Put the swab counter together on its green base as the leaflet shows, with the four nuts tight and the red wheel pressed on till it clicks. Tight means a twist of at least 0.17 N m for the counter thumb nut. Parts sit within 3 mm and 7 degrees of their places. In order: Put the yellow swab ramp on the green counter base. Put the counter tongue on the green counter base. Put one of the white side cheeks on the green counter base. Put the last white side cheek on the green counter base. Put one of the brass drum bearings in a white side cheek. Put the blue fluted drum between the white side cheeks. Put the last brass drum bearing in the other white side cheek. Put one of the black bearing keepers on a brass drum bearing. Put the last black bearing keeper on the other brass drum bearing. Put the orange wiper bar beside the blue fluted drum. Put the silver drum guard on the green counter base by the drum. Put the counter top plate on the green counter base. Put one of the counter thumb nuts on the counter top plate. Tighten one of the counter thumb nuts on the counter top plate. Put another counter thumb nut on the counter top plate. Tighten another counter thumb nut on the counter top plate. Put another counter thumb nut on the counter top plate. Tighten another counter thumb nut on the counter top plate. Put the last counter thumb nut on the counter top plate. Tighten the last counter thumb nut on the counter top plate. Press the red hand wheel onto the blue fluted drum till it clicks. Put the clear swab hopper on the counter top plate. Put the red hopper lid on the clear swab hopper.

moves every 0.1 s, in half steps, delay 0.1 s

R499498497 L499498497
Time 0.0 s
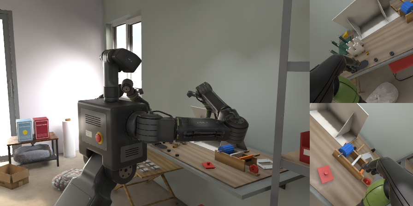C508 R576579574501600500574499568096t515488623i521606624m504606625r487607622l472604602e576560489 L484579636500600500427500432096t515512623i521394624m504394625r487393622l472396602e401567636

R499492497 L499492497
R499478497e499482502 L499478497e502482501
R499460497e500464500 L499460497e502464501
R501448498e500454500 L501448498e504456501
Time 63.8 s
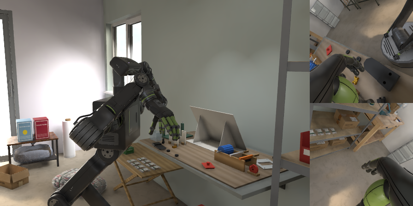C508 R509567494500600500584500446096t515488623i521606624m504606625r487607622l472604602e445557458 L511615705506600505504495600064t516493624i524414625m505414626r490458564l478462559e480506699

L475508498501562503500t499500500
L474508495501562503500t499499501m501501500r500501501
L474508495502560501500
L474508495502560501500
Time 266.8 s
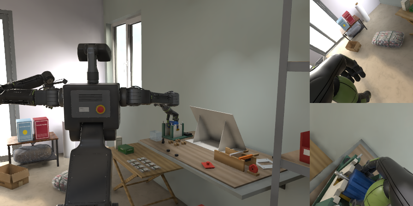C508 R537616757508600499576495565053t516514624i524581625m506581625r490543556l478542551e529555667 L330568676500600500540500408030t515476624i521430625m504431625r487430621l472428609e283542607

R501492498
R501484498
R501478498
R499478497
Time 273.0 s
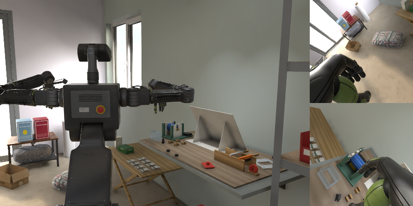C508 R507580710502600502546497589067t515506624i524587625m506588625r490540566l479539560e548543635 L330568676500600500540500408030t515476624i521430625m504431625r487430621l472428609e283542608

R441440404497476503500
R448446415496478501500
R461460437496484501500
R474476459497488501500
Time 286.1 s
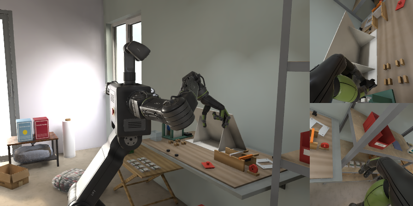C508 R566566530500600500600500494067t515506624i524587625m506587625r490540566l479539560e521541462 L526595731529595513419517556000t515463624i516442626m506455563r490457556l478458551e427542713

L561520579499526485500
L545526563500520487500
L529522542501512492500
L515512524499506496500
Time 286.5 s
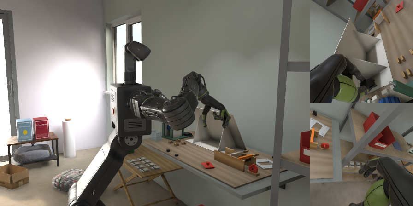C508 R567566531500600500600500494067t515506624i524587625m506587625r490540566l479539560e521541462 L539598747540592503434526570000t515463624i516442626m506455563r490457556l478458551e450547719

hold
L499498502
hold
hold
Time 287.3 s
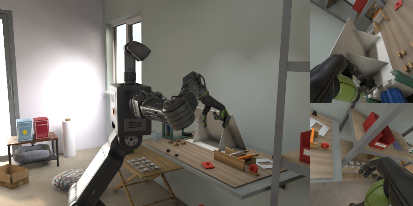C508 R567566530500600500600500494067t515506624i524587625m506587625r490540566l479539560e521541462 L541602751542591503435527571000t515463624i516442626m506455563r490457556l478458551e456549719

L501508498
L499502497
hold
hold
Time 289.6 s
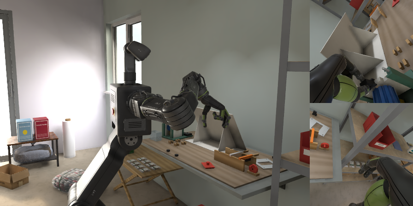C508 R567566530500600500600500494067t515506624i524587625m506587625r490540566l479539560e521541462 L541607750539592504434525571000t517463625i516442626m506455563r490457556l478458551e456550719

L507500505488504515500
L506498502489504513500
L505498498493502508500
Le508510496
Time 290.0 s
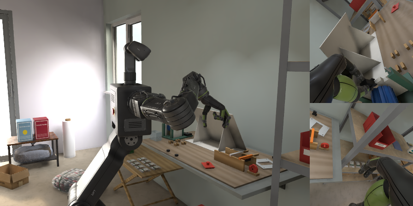C508 R567566530500600500600500494067t515506624i524587625m506587625r490540566l479539560e521541462 L542608751530595495434525571000t517463625i516442626m506455563r490457556l478458551e466552718

L501498496
L499500496502500501500
L502500494507500505500
L505500493510500508500t501489496
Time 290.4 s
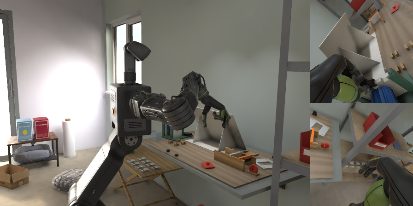C508 R567566530500600500600500494067t515506624i524587625m506587625r490540566l479539560e521541462 L542608751529596495433524571000t516463625i516442626m506455563r490457556l478458551e468554718

L505500493513500511500
L505502491516500514500
L505502491517500517500
L505502493518500515500
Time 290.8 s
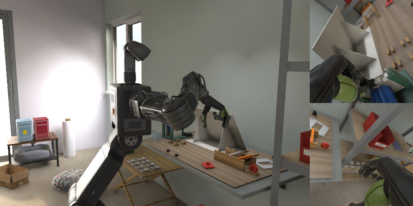C508 R567566530500600500600500494067t515506624i524587625m506587625r490540566l479539560e521541462 L543608750520598505432510573000t516463624i516443626m506455563r490457556l478458551e466551719

L503504497
L502504501503498503500
hold
hold
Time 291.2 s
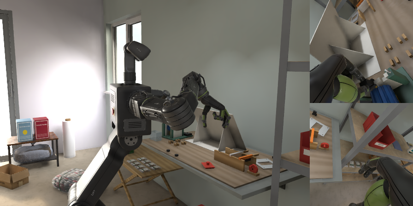C508 R567566530500600500600500494067t515506624i524587625m506587625r490540566l479539560e521541462 L543608749515598511431502572000t516463624i516443626m506455563r490457556l478458551e465550719

L500498500
L498494499
L496492501498502495500
L495492502496502488500
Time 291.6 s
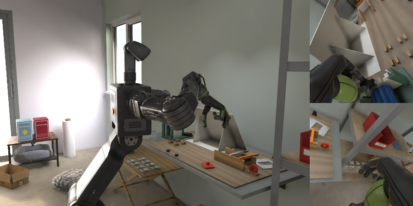C508 R567566530500600500600500494067t515506624i524587625m506587625r490540566l479539560e521541462 L543607749515598511431503573000t516463624i516442626m506455563r490457556l478458551e465550719

L492492505493502483500
L490494505492502480500
L490496505490502480500
L492496504492502482500
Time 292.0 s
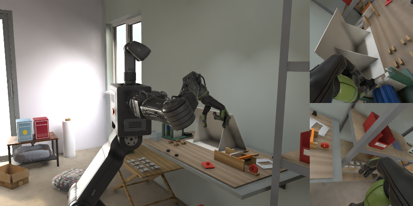C508 R567566530500600500600500494067t515506624i524587625m506587625r490540566l479539560e521541462 L542606750528596506433515573000t516463624i516442626m506455563r490457556l478458551e462551719

L496498501
hold
hold
L499496497501500498500
L496494494503500491500
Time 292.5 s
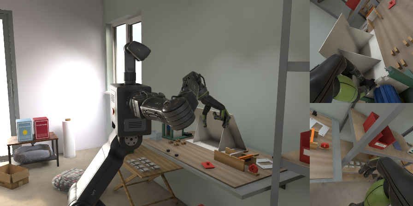C508 R567566530500600500600500494067t515506624i524587625m506587625r490540566l479539560e521541462 L542606751533594503435521573000t516463624i516442626m506455563r490457556l478458551e461552719

L494494494507502486500
hold
L497500497501500496500
L499502497
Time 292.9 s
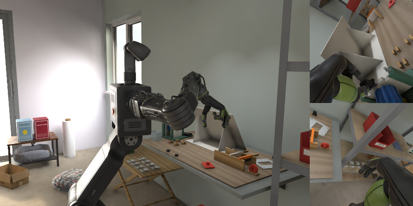C508 R567566530500600500600500494067t515506624i524587625m506587625r490540566l479539560e521541462 L541606750540592505437523575000t516463624i516442626m506455563r490457556l478458551e457552719

L499504497
hold
L499500497497502503500
L500500500493502508500
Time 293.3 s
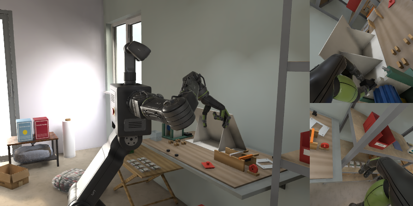C508 R567566530500600500600500494067t515506624i524587625m506587625r490540566l479539560e521541462 L541607750540592505437523574000t516463624i516442626m506455563r490457556l478458551e457552719

L503500503490504511500
L507500505489504513500
L508500503491504514500
L504498499494502511500
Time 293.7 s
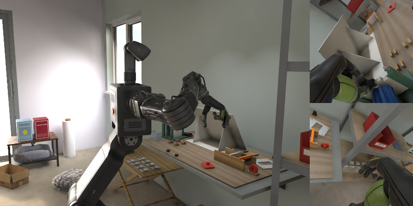C508 R567566530500600500600500494067t515506624i524587625m506587625r490540566l479539560e521541462 L542608751532595497437524574000t516463624i516442626m506455563r490457556l478458551e465554718

L501498496
L499498496500500500500
L499498496
L502498494505500504500
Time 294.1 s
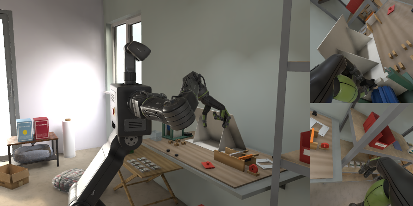C508 R567566530500600500600500494067t515506624i524587625m506587625r490540566l479539560e521541462 L542608750529596495437523574000t516463624i516443626m506455563r490457556l478458551e470554718

L505500493510500508500
L505500493513500511500
L503498492516500514500
L503498491518500515500
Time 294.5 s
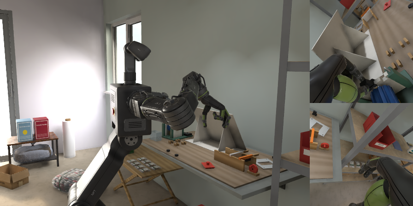C508 R567566530500600500600500494067t515506624i524587625m506587625r490540566l479539560e521541462 L543608750523597502436513575000t516463624i516442626m506455563r490457556l478458551e468553718

L503498492516500514500
L501496496510500508500
hold
hold
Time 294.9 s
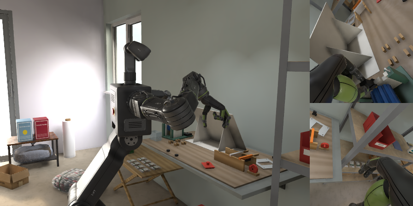C508 R567566530500600500600500494067t515506624i524587625m506587625r490540566l479539560e521541462 L544608749515598511435501576000t516463624i516442626m506455563r490457556l478458551e467551718

hold
hold
L497498497
L497500497
hold
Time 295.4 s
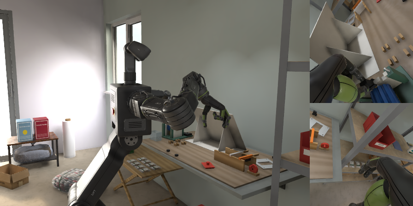C508 R567566530500600500600500494067t515506624i524587625m506587625r490540566l479539560e521541462 L543609749515598511435501576000t516463624i516442626m506455563r490457556l478458551e467551718

hold
hold
hold
hold
L500498500497500501500
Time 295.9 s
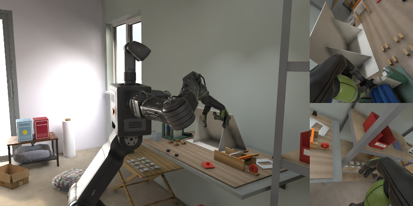C508 R567566530500600500600500494067t515506624i524587625m506587625r490540566l479539560e521541462 L543609749515598511435501576000t516463624i516442626m506455563r490457556l478458551e467551718

L500500500496498501500
hold
L499498497500500500500
hold
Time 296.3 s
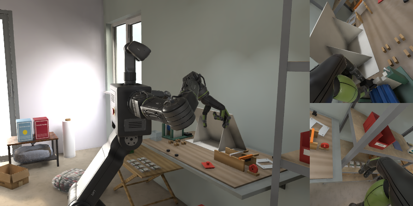C508 R567566530500600500600500494067t515506624i524587625m506587625r490540566l479539560e521541462 L544609749515598509435502576000t516463624i516442626m506455563r490457556l478458551e468551718

hold
Lt500489497
hold
L496502501501500498500
L494508500499500496500
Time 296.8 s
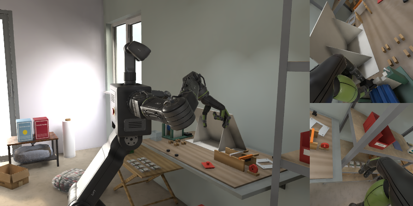C508 R567566530500600500600500494067t515506624i524587625m506587625r490540566l479539560e521541462 L544609749514598510435502576000t515463625i516442626m506455563r490457556l478458551e468551718

L494516500
L496520499
L500514500
hold
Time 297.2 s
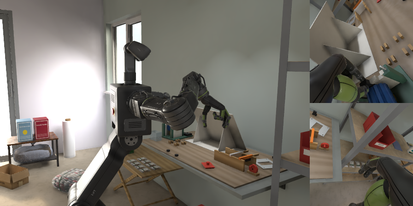C508 R567566530500600500600500494067t515506624i524587625m506587625r490540566l479539560e521541462 L543613749516598509435504576000t515463625i516442626m506455563r490457556l478458551e468553718

hold
hold
L498498499
hold
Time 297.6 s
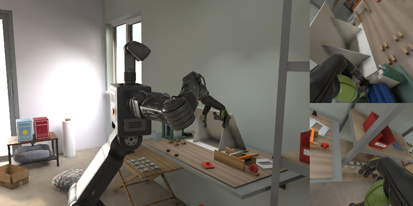C508 R567566530500600500600500494067t515506624i524587625m506587625r490540566l479539560e521541462 L543613750516598509435504576000t515463625i516442626m506455563r490457556l478458551e468553718

hold
hold
Lt502490497i501510497
Lt501496499i501505499
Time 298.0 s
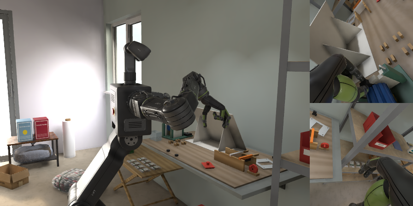C508 R567566530500600500600500494067t515506624i524587625m506587625r490540566l479539560e521541462 L543613750516598509435503576000t515463625i516442626m506455563r490457556l478458551e468553718

Lt500501500i500499500
Lt500503500i500498500
Lt500505500i500496499
Lt500508500i499495499m500500502r500502502l500501501
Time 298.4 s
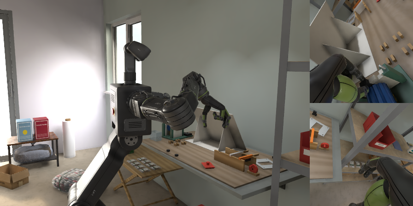C508 R567566530500600500600500494067t515506624i524587625m506587625r490540566l479539560e521541462 L543613750516598509435503576002t515464624i516440626m506455563r490457556l478458551e468553718

Lt500508500m500500504r500502506l501502504
Lt500507500i499498500m500501504r500500505l501503505
Lm500501507r500500504l500501504
L499492497t501503500i500501500m500500504l500500503
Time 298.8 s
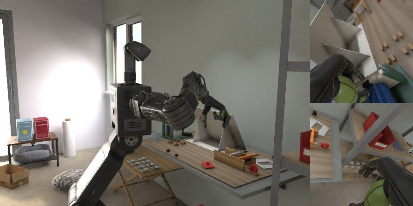C508 R567566530500600500600500494067t515506624i524587625m506587625r490540566l479539560e521541462 L543613750516598509435503576011t514472624i515435625m506456567r490459561l478460555e468553718

L499482497t501501500m500499504r500500502l500500503
L499466497t501499500m500500502r500500502l501500502
L496452499t500497500m500500502r500500502
L496452499m500500502r500500502l501500501
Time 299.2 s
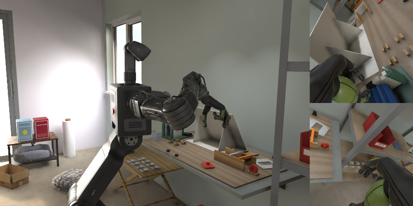C508 R567566531500600500600500494067t515506624i524587625m506587625r490540566l479539560e521541462 L543608750516598509435504576012t515473624i515436625m507456572r490459563l478460558e467552718

L499464497r500500502
L499478497m500500502l500501501
Lr500501501
hold
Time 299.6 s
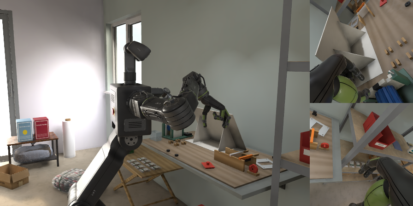C508 R567566530500600500600500494067t515506624i524587625m506587625r490540566l479539560e521541462 L543602750516598509435504576010t515470624i515436625m507456574r490459565l479461559e466550719

hold
L494488481500490500500
L486476461497476501500
L476466442495462502500
L470460430494452504500
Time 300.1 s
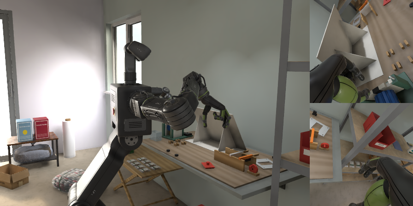C508 R567566531500600500600500494067t515506624i524587625m506587625r490540566l479539560e521541462 L542600746515598510429504570010t515471624i515436625m507456574r490460566l478461560e459548719

L468454418492446504500
L468452412490442503500
L467452409490440503500
L467452409490440503500
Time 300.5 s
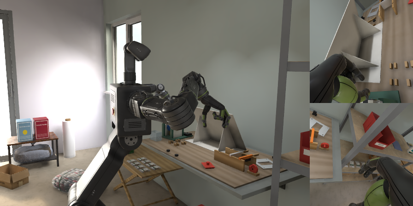C508 R567566530500600500600500494067t515506624i524587625m506587625r490540566l479539560e521541462 L536591730510599510408505538010t515471624i515436625m507456574r490460566l478461560e438544717

L468452412490440503500
L468452412490438503500
L468452412490438503500
L467454414492438504500
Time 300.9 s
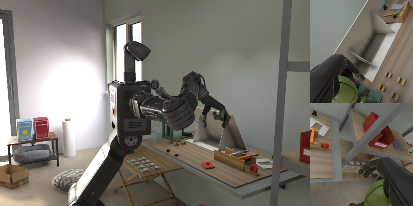C508 R567566530500600500600500494067t515506624i524587625m506587625r490540566l479539560e521541462 L529581711505600507400505494010t515471624i515436625m507456574r490460566l478461560e428541713

L468456416492440505500
L473456422492444504500
L477466441493456502500
L484478460495470502500
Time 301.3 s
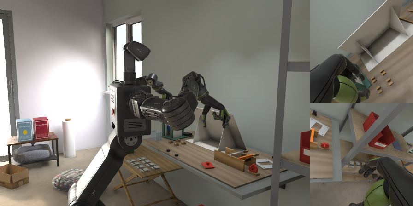C508 R566566530500600500600500494067t515506624i524587625m506587625r490540566l479539560e521541462 L522571693502600503412503453009t515471624i515436625m507456574r490460566l478461560e434542716

L491488478496486505500
hold
L498500499499500502500
L500500500
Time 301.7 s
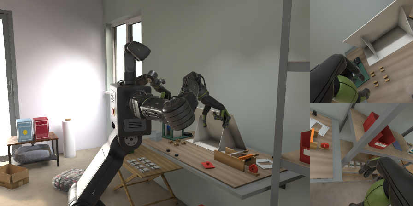C508 R567566530500600500600500494067t515506624i524587625m506587625r490540566l479539560e521541462 L520568687501600501419501441009t515471624i515436625m507456574r490460566l478461560e442542718

hold
B497498508
B491495524
B485491542
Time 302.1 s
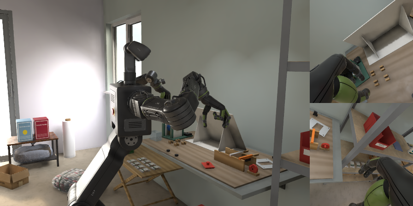C508 R567566532500600500600500496067t515506624i524587625m506587625r490540566l479539560e521541462 L518568688500600501420501440009t515471624i515436625m507456574r490460566l478461560e441542717

B480488554
B479487557
B482488550
B487491536
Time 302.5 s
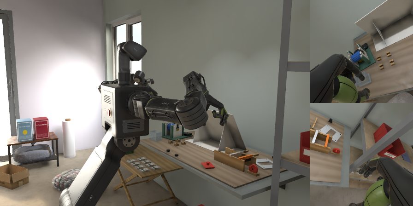C508 R567566540501600500599499511067t515506624i524587625m506587625r490540566l479539560e532541465 L494567687501600501431501428009t515471624i515436625m507456574r490460566l478461560e416542705

B494496518
B499498510
B502498515
B502496529
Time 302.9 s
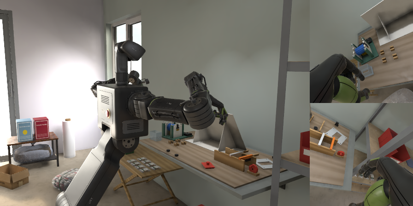C508 R568566544500600500599500517067t515506624i524587625m506587625r490540566l479539560e539541467 L487568686500600501435501424009t515471624i515436625m507456574r490460566l478461560e405542699

B503493542
B503491554
B503490563
B504489569
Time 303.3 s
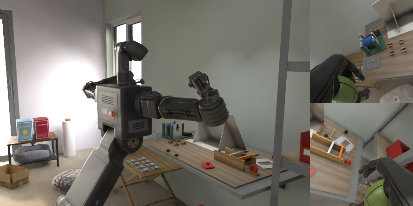C508 R574566558500600500595500530067t515506624i524587625m506587625r490540566l479539560e553541476 L474568687500600501446501416009t515471624i515436625m507456574r490460566l478461560e393542690

B505488574
B505487577
B505488577
B504488574
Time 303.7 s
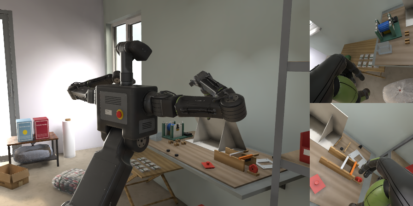C508 R579566581500600500586500551067t515506624i524587625m506587625r490540566l479539560e576541495 L453568685500600501465501406009t515471624i515436625m507456574r490460566l478461560e373542670

B504489569
B504490561
B503492552
B502493541
